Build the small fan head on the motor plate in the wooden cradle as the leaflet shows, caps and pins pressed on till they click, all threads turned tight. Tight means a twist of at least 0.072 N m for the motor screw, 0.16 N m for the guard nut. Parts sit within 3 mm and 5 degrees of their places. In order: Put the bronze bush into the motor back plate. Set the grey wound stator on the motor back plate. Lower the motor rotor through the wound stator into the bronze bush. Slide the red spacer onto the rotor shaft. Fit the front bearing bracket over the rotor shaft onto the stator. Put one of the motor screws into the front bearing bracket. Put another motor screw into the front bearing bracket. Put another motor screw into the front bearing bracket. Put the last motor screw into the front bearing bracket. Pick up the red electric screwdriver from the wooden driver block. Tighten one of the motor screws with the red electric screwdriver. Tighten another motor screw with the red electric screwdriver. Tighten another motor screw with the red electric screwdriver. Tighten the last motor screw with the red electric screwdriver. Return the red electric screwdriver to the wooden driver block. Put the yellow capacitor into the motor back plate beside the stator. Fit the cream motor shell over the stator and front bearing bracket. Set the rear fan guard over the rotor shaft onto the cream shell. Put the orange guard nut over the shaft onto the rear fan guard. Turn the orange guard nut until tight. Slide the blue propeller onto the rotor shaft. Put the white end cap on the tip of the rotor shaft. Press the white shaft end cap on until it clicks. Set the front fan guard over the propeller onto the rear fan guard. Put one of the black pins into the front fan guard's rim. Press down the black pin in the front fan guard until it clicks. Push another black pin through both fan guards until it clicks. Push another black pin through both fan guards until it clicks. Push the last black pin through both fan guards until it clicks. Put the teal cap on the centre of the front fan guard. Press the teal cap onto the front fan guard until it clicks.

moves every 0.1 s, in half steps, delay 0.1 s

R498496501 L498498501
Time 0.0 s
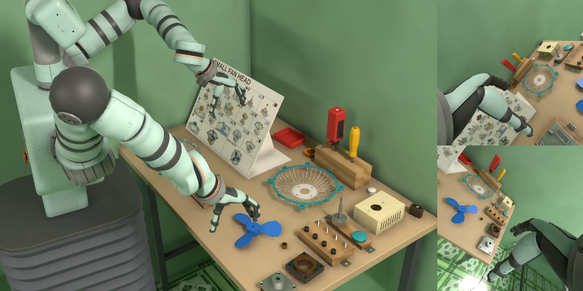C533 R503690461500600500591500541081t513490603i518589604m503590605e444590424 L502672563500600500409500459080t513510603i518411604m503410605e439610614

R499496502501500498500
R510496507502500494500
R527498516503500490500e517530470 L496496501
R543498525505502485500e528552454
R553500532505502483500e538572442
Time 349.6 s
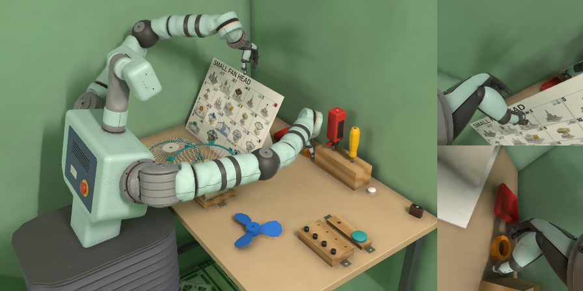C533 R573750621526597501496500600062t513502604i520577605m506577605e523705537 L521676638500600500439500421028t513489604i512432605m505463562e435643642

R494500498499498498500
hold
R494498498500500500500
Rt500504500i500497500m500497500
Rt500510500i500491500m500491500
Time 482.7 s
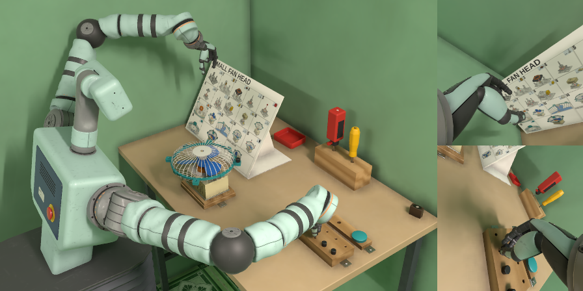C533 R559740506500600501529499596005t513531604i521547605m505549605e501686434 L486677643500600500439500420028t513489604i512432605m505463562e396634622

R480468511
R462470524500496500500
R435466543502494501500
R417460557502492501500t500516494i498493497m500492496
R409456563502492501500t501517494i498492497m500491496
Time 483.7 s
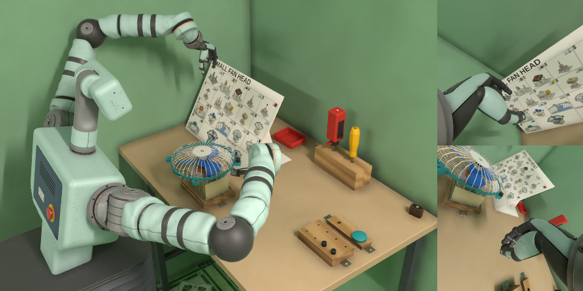C533 R523720531501600502519498598004t513531604i521547605m505550605e501679435 L486677643500600500439500420028t513489604i512432605m505463562e396634622

R404456565504490501500e528490552
R404456565504490501500e531492563
R404462565502490501500
R404466565502490501500
R401474567502490501500
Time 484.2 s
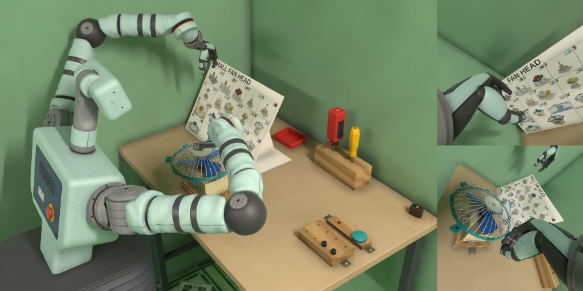C533 R494709551501600504509496600004t513531604i521547605m505550605e510675455 L486677643500600500439500420028t513489604i512432605m505463562e396634622

R402480569504492501500
R401488569504492501500
R399494566502490499500
R401496567504490499500
R406500564504490501500
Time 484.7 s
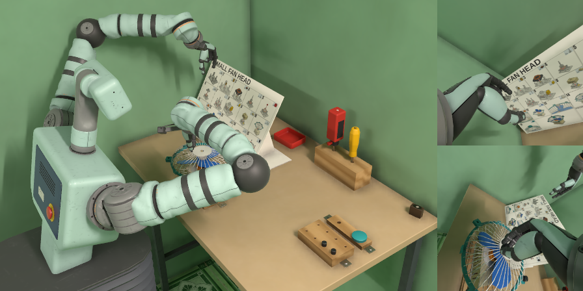C533 R468706571501600506500494600004t513531604i521547605m505550605e512669486 L486677643500600500439500420028t513489604i512432605m505463562e396634622

R417506555504492501500
R435516543502494501500i497491496m500490495
R459530525502496501500
R480542511
R495542503t500515494i498493497m499491496
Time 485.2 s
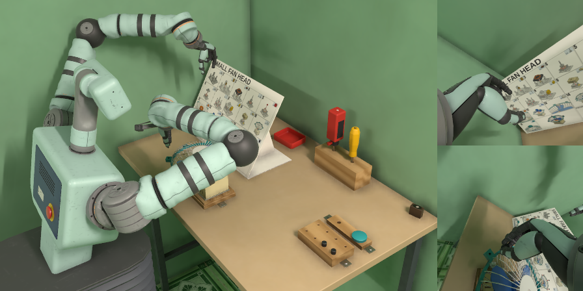C533 R452713581501600507495493600005t513531605i520547605m506550605e508671504 L486677643500600500439500420028t513489604i512432605m505463562e396634622

R498534499t500512496i499494498m499493497
R499516498
Rt500513496
R501498498i498494498
hold
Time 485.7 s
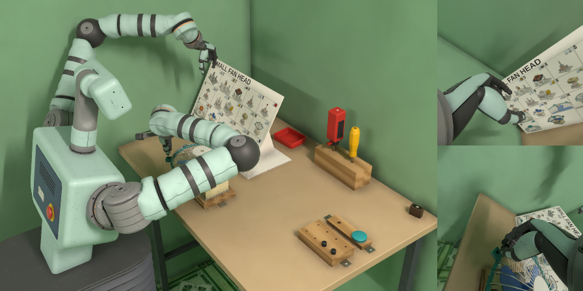C533 R452718581500600507495493600005t513530605i521547605m505550605e509674505 L486677643500600500439500420028t513489604i512432605m505463562e396634622

hold
hold
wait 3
R499498496
hold
hold
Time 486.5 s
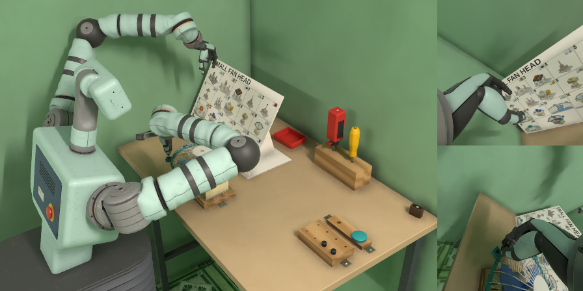C533 R453718581500600507495493600005t512530605i520547605m505550605e509674505 L486677643500600500439500420028t513489604i512432605m505463562e396634622

hold
R498500493502500499500
R497502491504500499500
hold
hold
R499498498
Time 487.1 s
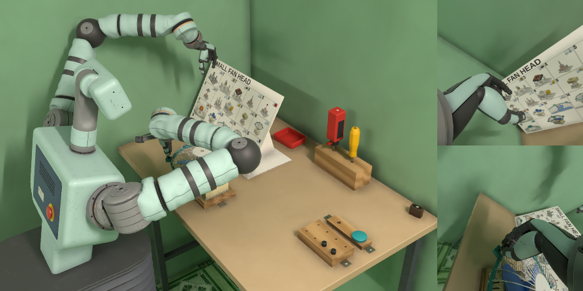C533 R452719580500600509495491599005t512530605i520547605m505550605e509675504 L486677643500600500439500420028t513489604i512432605m505463562e396634622

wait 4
R498498499502500499500
R498498499503500497500
R498498499
hold
hold
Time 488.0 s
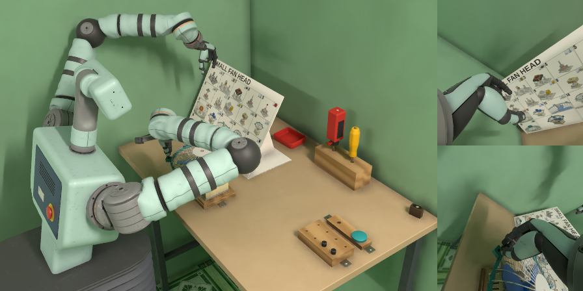C533 R452719580502599510495490599005t512530605i520547605m505550605e509675504 L486677643500600500439500420028t513489604i512432605m505463562e396634622

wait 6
R499498498
R499500498
R499502498
R497502497
R497502497
R499502498
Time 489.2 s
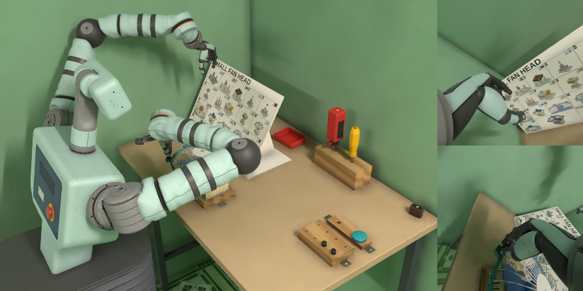C533 R452720580502599510495490599005t512531605i520547605m505550605e509676505 L486677643500600500439500420028t513489604i512432605m505463562e396634622

hold
R498502499
Rt501515495m500491496
Rt501516494i498493497m499490495
R501500498t502518493i498492497
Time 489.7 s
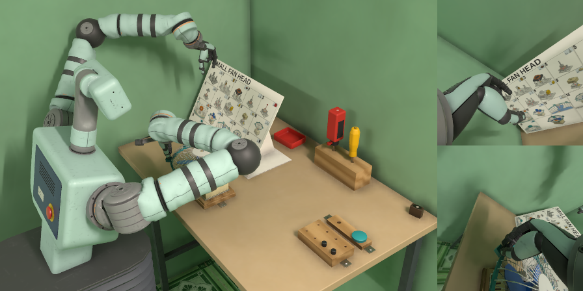C533 R452721580502599510495490599005t512530605i520547605m506550605e509676505 L486677643500600500439500420028t513489604i512432605m505463562e396634622

hold
Rm500490495
hold
hold
R499502498t502522490i498489495m500488494
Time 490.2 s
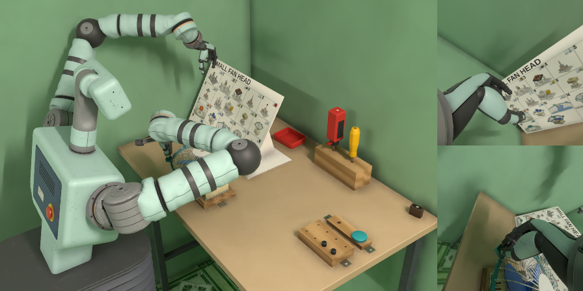C533 R452721580502599510495490599005t513531605i520547605m505549605e510676505 L486677643500600500439500420028t513489604i512432605m505463562e396634622

R499504498t502523490i498488495m500487494
R498504499m499487493
R498504499
R498506499
hold
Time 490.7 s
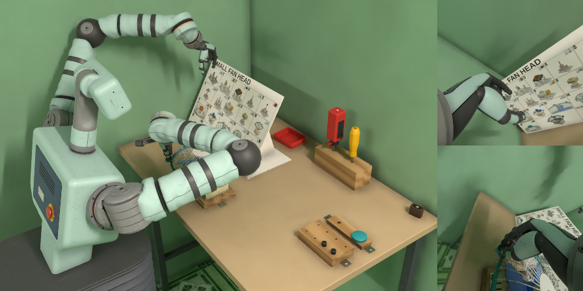C533 R452722580502599510495490599003t512531605i521545605m504549605e510677505 L486677643500600500439500420028t513489604i512432605m505463562e396634622

R500506500
Rt502522490i497492496m501486493
R500506500
R500508500
Rt501520491m504485492
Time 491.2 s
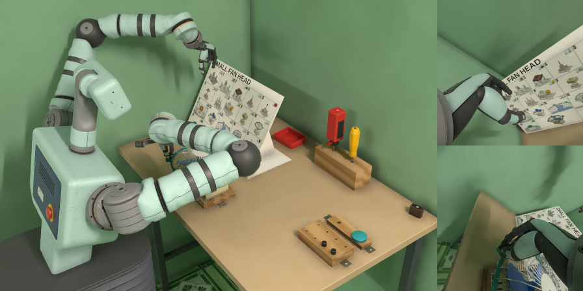C533 R452722581502599510495490599000t514535603i520543604m500548605e510678505 L486677643500600500439500420028t513489604i512432605m505463562e396634622

Rt502520490m505489495
R500508500
hold
hold
Rt502518492i497493497
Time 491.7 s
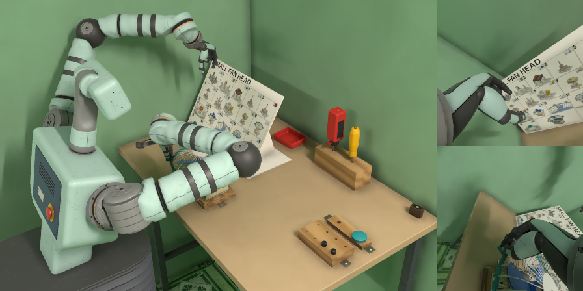C533 R452723581502599510495490599000t514537603i520543604m505553606e510678505 L486677643500600500439500420028t513489604i512432605m505463562e396634622

hold
hold
R498496499t504522488i497492496m499481491
Rt503518491i498494497m499485494
Rt501506498i499498499m501494498
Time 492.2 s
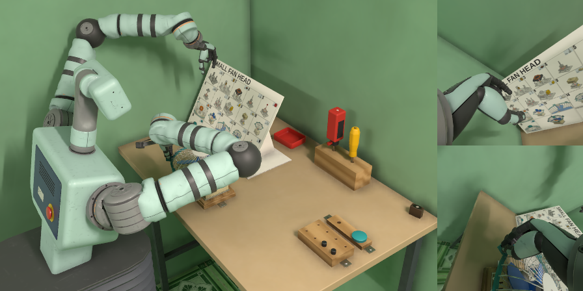C533 R452723581502599510495490599000t513537603i520543604m502553606e510678505 L486677643500600500439500420028t513489604i512432605m505463562e396634622

Rt500499500i501500500m502501500
Rt500498500i500501500m502502500
Rt500498500i500502500m501502500
Rt500498500i500503500m501502500
Rt500492500i501508500m501505499
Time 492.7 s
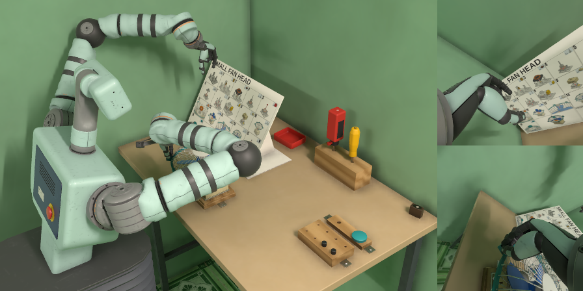C533 R452723581502599510495490599004t513534603i520544604m504557607e510678505 L486677643500600500439500420028t513489604i512432605m505463562e396634622

Rt500491501i501511501
Rt500492501i501512501m501502498
Ri499509501m501499499
Rt500497501i499502501m501497500
Ri499498500m500495500
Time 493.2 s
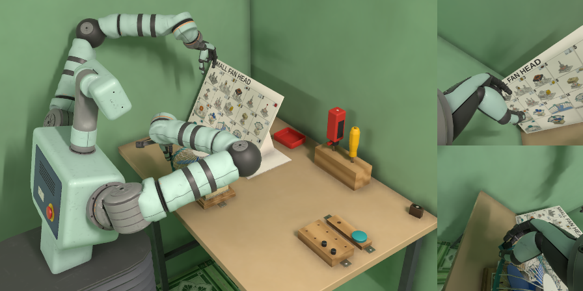C533 R452723581502599510495490599021t513525604i521557605m505561605e510678505 L486677643500600500439500420028t513489604i512432605m505463562e396634622

hold
Ri500498500
hold
hold
hold
R499474498
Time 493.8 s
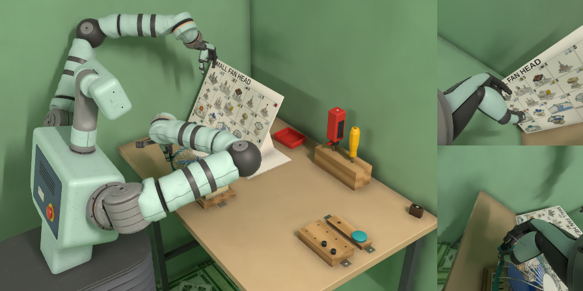C533 R452723581502599510495490599019t513524605i520555605m505556605e510678505 L486677643500600500439500420028t513489604i512432605m505463562e396634622

R499452496t500497500i500503500m500502500
R502442494
R512444489500504500500i500502500
R530458476500510500500
R551474461500514500500
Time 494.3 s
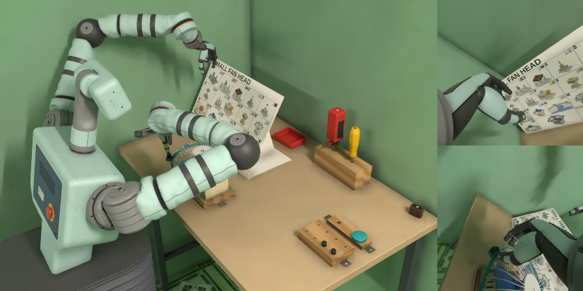C533 R455711579502599510497490599024t513521605i520558605m505558605e509669499 L486677643500600500439500420028t513489604i512432605m505463562e396634622

R573488444498518501500
R587496432498524501500
R592498427498526501500
R595500426498526501500
R594504428496526501500
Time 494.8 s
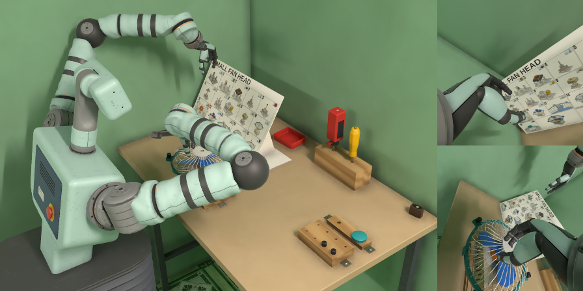C533 R477709563502600509518491598025t513521605i520558605m505558605e512670470 L486677643500600500439500420028t513489604i512432605m505463562e396634622

R596508428496526501500
R596512428498526501500
R594518428498526501500
R594526430496528501500
R591530431496528501500
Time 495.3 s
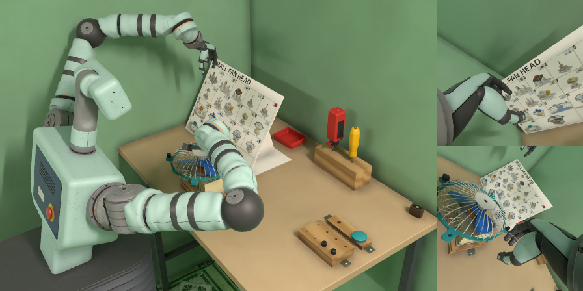C533 R503713543502600506541493591025t513521605i520558605m505558605e504674443 L486677643500600500439500420028t513489604i512432605m505463562e396634622

R591532431498526501500
R591532431498524501500
R591532431496526499500
R591532433496526499500
R591532433498526501500
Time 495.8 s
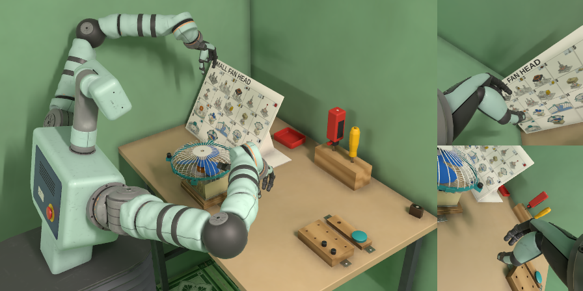C533 R529723524501600503562497578025t513521605i520558605m505558605e496675431 L486677643500600500439500420028t513489604i512432605m505463562e396634622

R591532433498526501500
R589532432498526499500
R589532432496524499500
R583528439496524499500
R570526448498520499500
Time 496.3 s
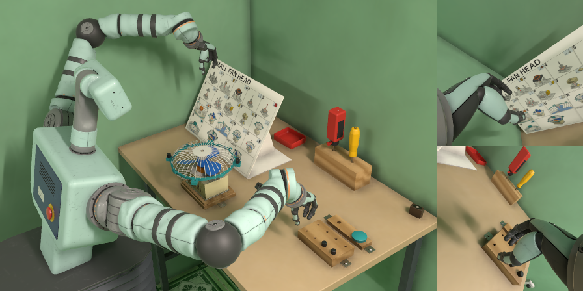C533 R552732506500600501578499563025t513521605i520558605m505558605e495677429 L486677643500600500439500420028t513489604i512432605m505463562e396634622

R546526465498514499500
R521522485
R505510497
hold
R498496501
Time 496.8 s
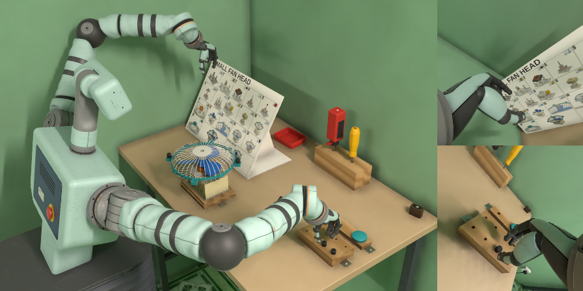C533 R564738498500600500584500554025t513521605i520558605m505558605e497679430 L486677643500600500439500420028t513489604i512432605m505463562e396634622

hold
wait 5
R497496503
hold
hold
hold
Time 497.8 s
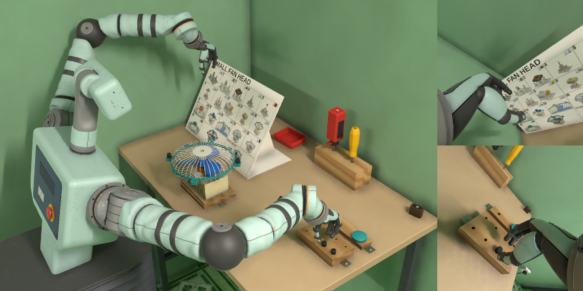C533 R564738498500600500584500554025t513521605i520558605m505558605e497679430 L486677643500600500439500420028t513489604i512432605m505463562e396634622

R496508501500502500500
R497520503
R498520501
R498514501e506500508
R498506501
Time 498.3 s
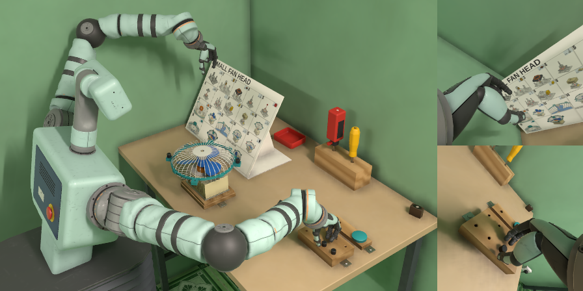C533 R564743499500600500584500554025t513521605i520558605m505558605e497681430 L486677643500600500439500420028t513489604i512432605m505463562e396634622

hold
hold
Rt500505500i500497500m500497500
Rt500507500i500495500m500495500
Ri500495500
Rt500506500i500495500m500495500
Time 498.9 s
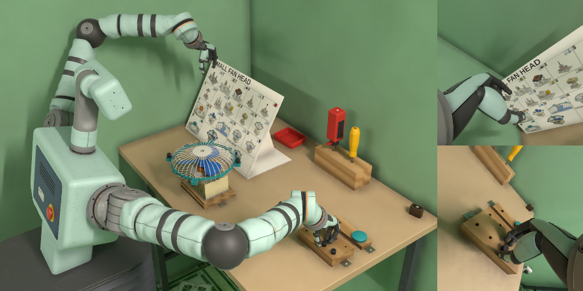C533 R564743499500600500584500554015t513526605i520554605m505554605e498680431 L486677643500600500439500420028t513489604i512432605m505463562e396634622

Rt500506500i500495500m500495500
Rt500506499i500495500m500495500
Rt500501499i500495500m500499500
Ri500494500m500500499
Rt500506498i499498499m500497498
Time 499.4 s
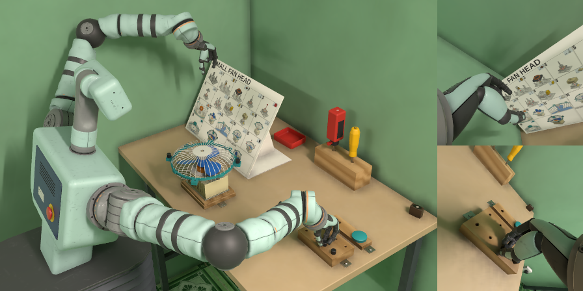C533 R564743499500600500584500554008t513528605i521547606m505551606e498680431 L486677643500600500439500420028t513489604i512432605m505463562e396634622

Rt501514496i498497498m500494498
Rt502517495i498497498m500493498
Rt502515496i499495498
Rt501513496m499492497
hold
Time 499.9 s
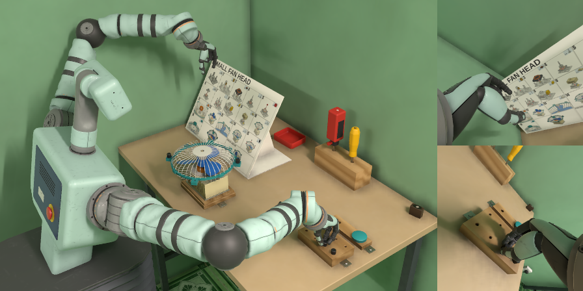C533 R564743499500600500584500554006t513531605i520548605m506551606e498680431 L486677643500600500439500420028t513489604i512432605m505463562e396634622

hold
hold
R498484501t501514495
R498472501i498494498
R498464501m500492496
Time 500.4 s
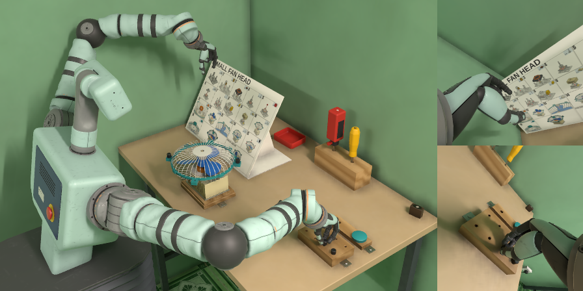C533 R564741499500600500584500554005t513531605i520547605m505551606e497679431 L486677643500600500439500420028t513489604i512432605m505463562e396634622

R495462503t501515494
R485466514500502500500i499493497m500491496
R474474532500504500500
R456472556501506498500
R440466576501506498500t501517494i498493497
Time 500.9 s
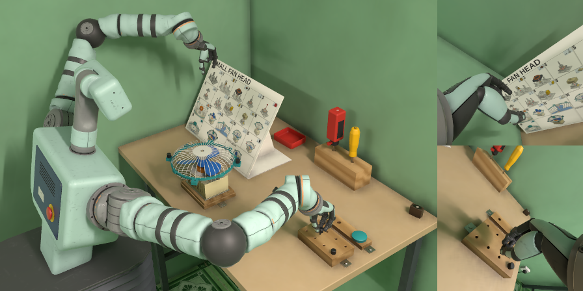C533 R558733506501600500586499551005t513531605i520547605m505550605e498678432 L486677643500600500439500420028t513489604i512432605m505463562e396634622

R432464588500508500500t501518493m499490495
R431462592500508500500
R429462592500508500500i499492497
R429462592500508500500
R431462592501508498500e538488582
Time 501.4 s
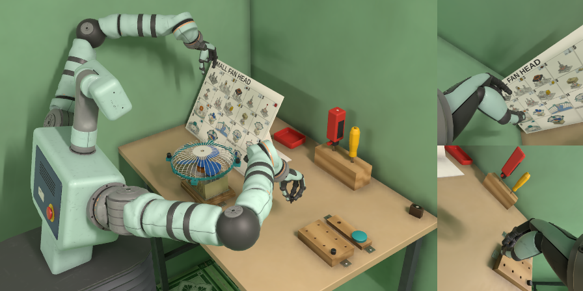C533 R540724531501600500590499545004t513532604i520546605m504550605e507678446 L486677643500600500439500420028t513489604i512432605m505463562e396634622

R429462592501510498500e533480593
R429462592500510500500e526474602
R429462592500508500500
R430462590501508498500
R430462590502508499500
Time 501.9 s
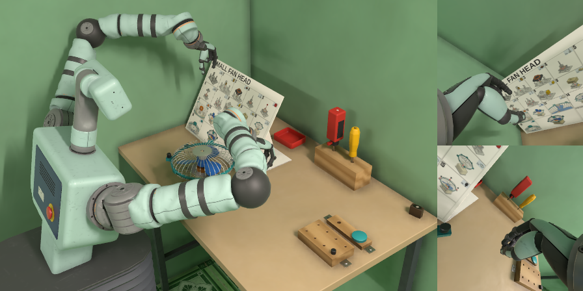C533 R523715554502600500593498537003t513532604i521545604m504551605e512672467 L486677643500600500439500420028t513489604i512432605m505463562e396634622

R430462590502508501500
R430464590500508500500
R429472592501508498500
R429478592502508499500
R429486592502508499500
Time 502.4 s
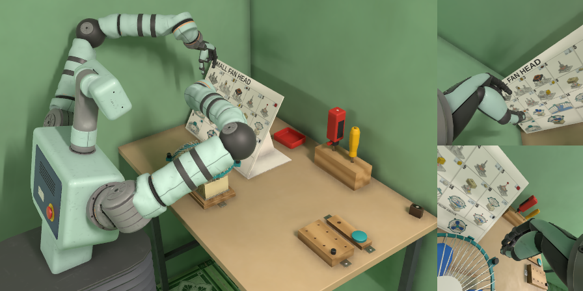C533 R502706582503600500596497529003t513532604i521545604m504551605e503659504 L486677643500600500439500420028t513489604i512432605m505463562e396634622

R430496590501508498500
R434506583502508499500e443510596
R444516569502506499500
R463532547
R480542525502502501500
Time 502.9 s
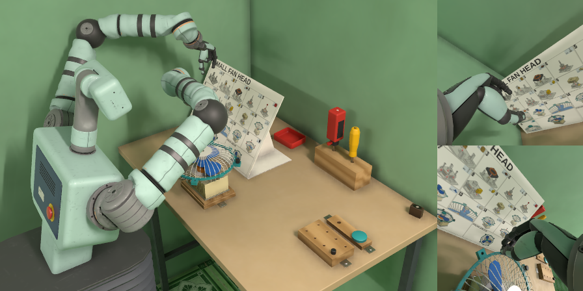C533 R486710603505600499597496522003t513532604i521545604m504551605e488660528 L486677643500600500439500420028t513489604i512432605m505463562e396634622

R491542508
R498532499
R501516498
hold
R499498496
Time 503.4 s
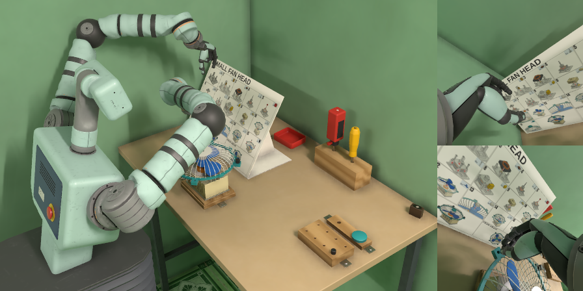C533 R486718605504600500598496522003t513532604i521545604m504551605e488664530 L486677643500600500439500420028t513489604i512432605m505463562e396634622

hold
hold
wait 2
Rt500517493i498495498m501489495
hold
R502496494
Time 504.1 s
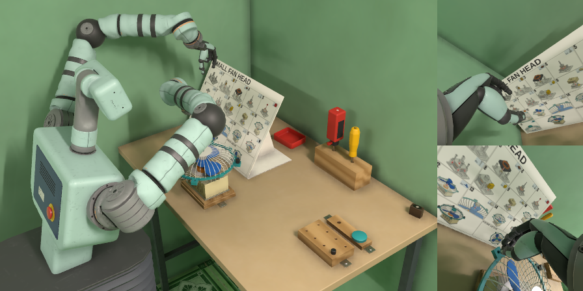C533 R486718605504600500598496522003t513532604i520545604m505551605e488664530 L486677643500600500439500420028t513489604i512432605m505463562e396634622

Rm499490496
hold
Rm499488494
hold
R499498496
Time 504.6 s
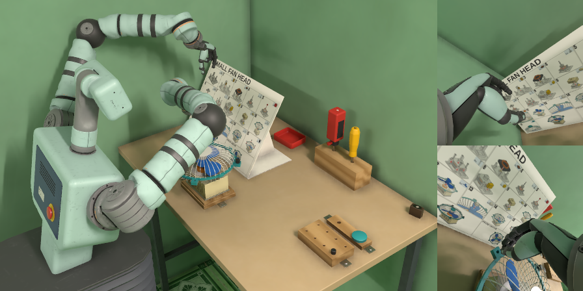C533 R486718604504600500598496522003t512533604i520545604m505552606e489664530 L486677643500600500439500420028t513489604i512432605m505463562e396634622

R497502495
R498504493502500499500
hold
hold
R497498497
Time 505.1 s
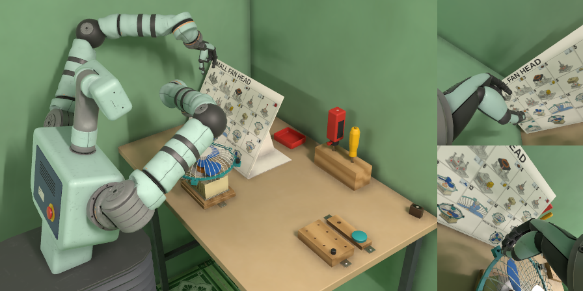C533 R486719604505600501597495522003t512532604i520545604m505552606e489664529 L486677643500600500439500420028t513489604i512432605m505463562e396634622

Rt502516494
hold
hold
hold
hold
R501500498498500499500
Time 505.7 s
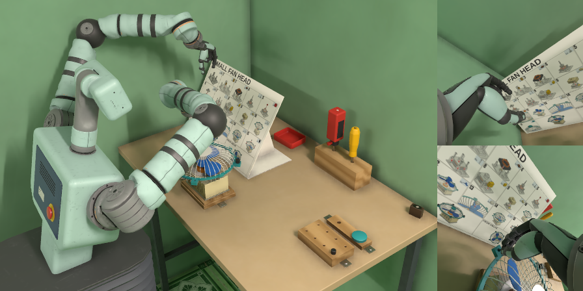C533 R485719604505600501597495522003t512532604i520545604m505552606e489664529 L486677643500600500439500420028t513489604i512432605m505463562e396634622

hold
R499502498
hold
R499500498
R501502498
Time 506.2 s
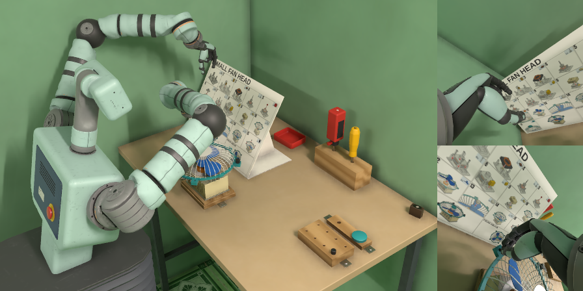C533 R486720604505600500597495522003t512532604i520545604m505552606e489665530 L486677643500600500439500420028t513489604i512432605m505463562e396634622

R501502496
R499500496
hold
R499500498
hold
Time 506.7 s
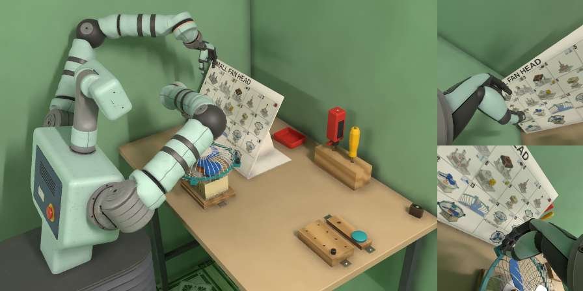C533 R486720604505600500597495522003t512532604i520545604m505552606e489665530 L486677643500600500439500420028t513489604i512432605m505463562e396634622

Rt503516494m499487494
hold
hold
R499500496t503521491i498493497m500485493
R499504496t503522490i498492497m501485492
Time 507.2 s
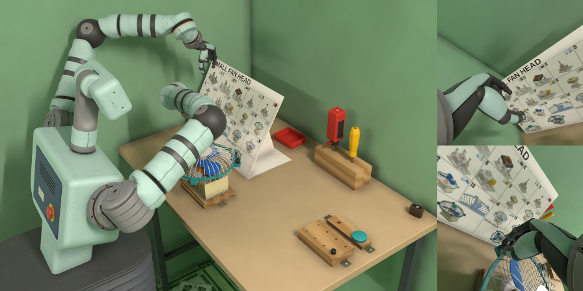C533 R486721604505600500597495522003t513532604i520545604m504550605e489665530 L486677643500600500439500420028t513489604i512432605m505463562e396634622

R499506496t502522490
R499506498
R501504498m496486494
R501506498
R499506498t503523489i498494497m496484492
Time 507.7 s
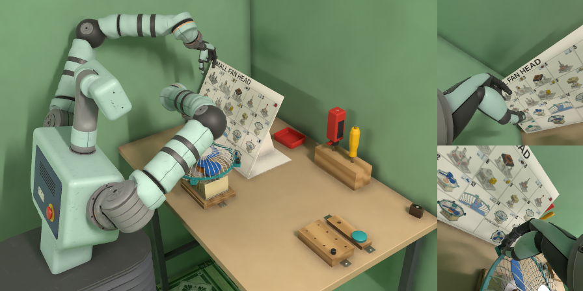C533 R486722604505600500597495522003t513532604i520544604m507551605e489666530 L486677643500600500439500420028t513489604i512432605m505463562e396634622

R499506496
R501508496
hold
hold
Rt500521490
